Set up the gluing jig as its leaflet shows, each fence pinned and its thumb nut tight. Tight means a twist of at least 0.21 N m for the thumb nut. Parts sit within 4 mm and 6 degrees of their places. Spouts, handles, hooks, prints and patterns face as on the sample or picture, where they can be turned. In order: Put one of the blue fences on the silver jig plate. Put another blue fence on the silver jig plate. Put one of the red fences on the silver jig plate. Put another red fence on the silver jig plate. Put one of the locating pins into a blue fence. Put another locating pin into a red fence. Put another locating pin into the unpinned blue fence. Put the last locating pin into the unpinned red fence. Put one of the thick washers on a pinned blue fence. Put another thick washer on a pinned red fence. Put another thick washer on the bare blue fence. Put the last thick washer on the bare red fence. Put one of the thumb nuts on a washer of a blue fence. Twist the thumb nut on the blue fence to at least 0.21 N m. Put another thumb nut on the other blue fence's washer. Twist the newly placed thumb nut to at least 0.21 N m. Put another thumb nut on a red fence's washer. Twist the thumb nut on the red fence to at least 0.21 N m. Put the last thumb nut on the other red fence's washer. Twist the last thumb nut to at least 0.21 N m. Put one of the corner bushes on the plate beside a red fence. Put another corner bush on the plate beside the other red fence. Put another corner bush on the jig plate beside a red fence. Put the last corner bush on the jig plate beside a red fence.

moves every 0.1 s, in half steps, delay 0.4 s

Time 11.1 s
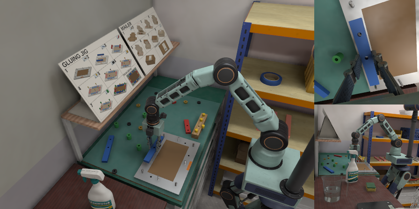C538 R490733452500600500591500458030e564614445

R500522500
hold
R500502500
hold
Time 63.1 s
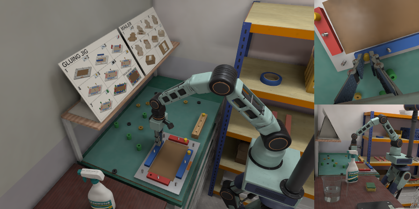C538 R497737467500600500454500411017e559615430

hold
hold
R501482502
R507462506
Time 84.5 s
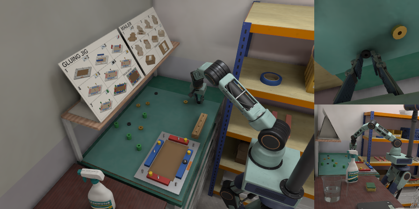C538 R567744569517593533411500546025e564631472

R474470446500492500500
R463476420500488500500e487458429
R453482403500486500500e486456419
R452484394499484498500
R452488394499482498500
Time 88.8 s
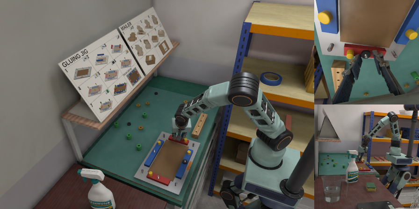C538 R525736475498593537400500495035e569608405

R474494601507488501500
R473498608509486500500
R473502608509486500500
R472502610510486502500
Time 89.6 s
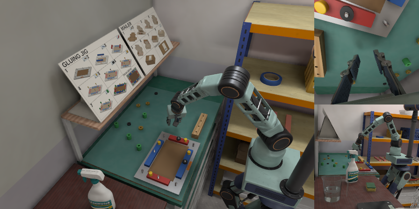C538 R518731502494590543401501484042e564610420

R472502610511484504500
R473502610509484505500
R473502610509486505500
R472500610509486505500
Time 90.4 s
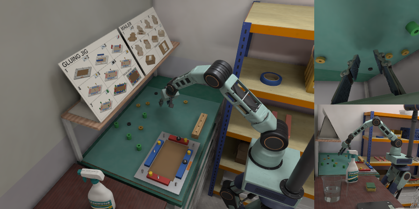C538 R506732550480584551407500464042e559622455

R475504603509486505500
R475508589507488506500
R482512560506492504500
R488516533503496503500
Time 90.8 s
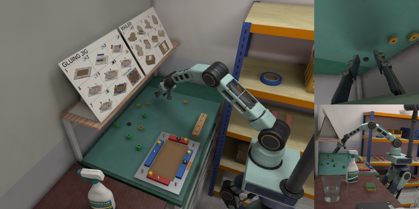C538 R500733574473580553411500454042e563634473

R492510512
hold
R497500499
R497500499
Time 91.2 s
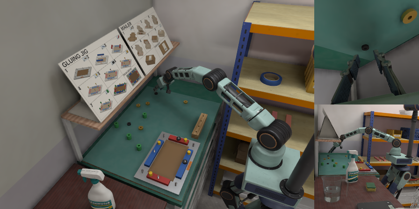C538 R495735593467577554415500447042e566650487

R498504501
R495510504
R493522509
R492532512
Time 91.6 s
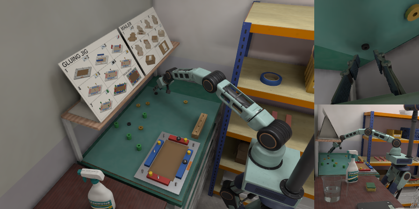C538 R494736594466577554416500446042e567653488

R491534515
R492528512
R495520509
R497510503
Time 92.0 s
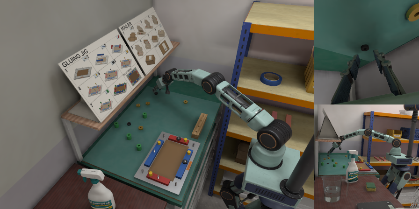C538 R493738595466577554416500446042e566657489

hold
hold
hold
R500500500500498500460
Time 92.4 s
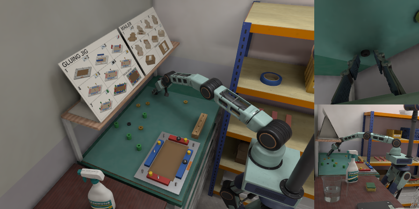C538 R492745598466577554416500446042e565666491

R500500500500498500460
R501500502500500500460
R500500500500500500464
hold
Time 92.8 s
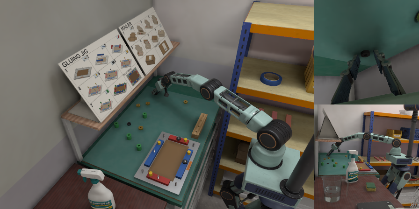C538 R492745598466577554416500446042e565667491

hold
hold
hold
R503486488500502500500
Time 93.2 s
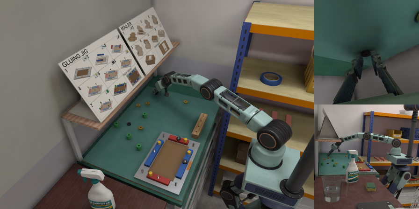C538 R492745598465577554416500446023e566667491

R506472469
R504468439500506500500
R500478410500508500500
R499484392499512498500
R499486383499514498500
R497488377499514498500
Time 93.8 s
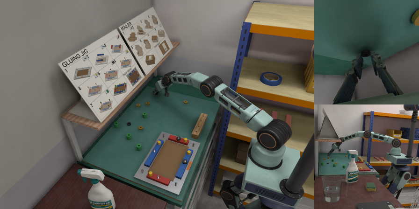C538 R492742595465576554416500446023e565659489

R496488375499514498500
R496488375497514499500
R496490380497514499500
R496490375499514498500
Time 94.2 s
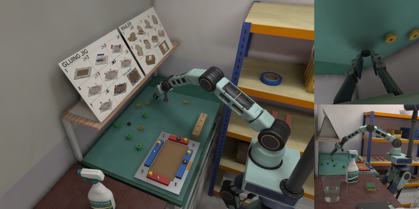C538 R493738573469576557412500453023e558639471

R494488376499514498500
R494490376499514498500
R493490374499514498500
R494490376499512498500
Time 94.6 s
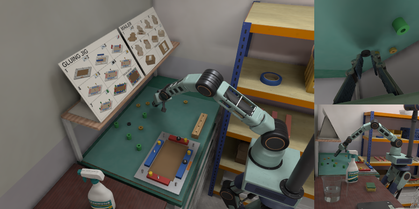C538 R492735546474576559408499461023e550629446

R494490376499512498500
R496488375499514498500
R495488373501514497500
R495488373501514497500
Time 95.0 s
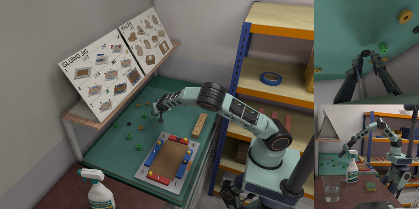C538 R492732520481576562404499471023e547628418

R494490376499514498500
R493490374500514500500
R495490378500512500500
R495496389499512498500
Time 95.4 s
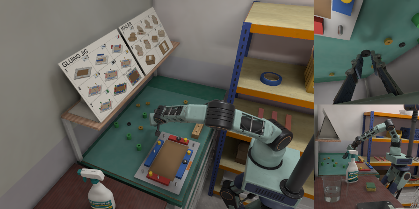C538 R491729493487577563402500480023e551630393

R496506401499510498500
R497518434499506498500
R499524461500504500500e501528478
R498518486
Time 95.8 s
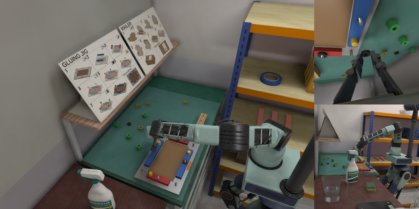C538 R491726467492576564401499489023e559634374

hold
hold
hold
R499508503
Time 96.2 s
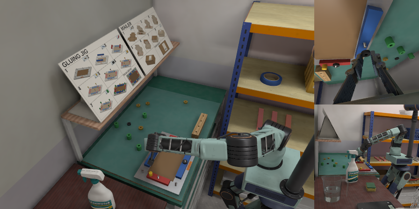C538 R491729451497576564400500495023e562640366

R497514503
R496518502
R498518501
R500518500
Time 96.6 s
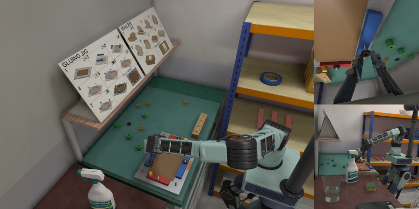C538 R491730451496576564400500495023e562640365

R500518500
hold
R500504500
hold
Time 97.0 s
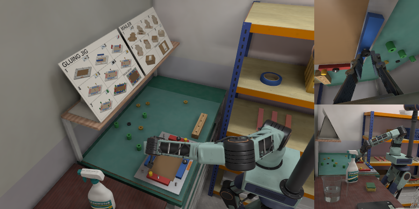C538 R490734451497576564400500495023e560642365

hold
R500502500499500498519
hold
hold
hold
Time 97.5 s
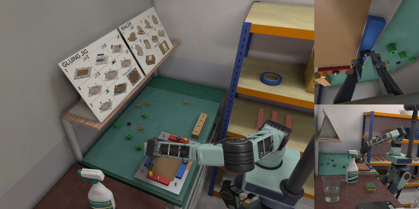C538 R490736451496576564400500495023e560644365

R500500500
hold
hold
hold
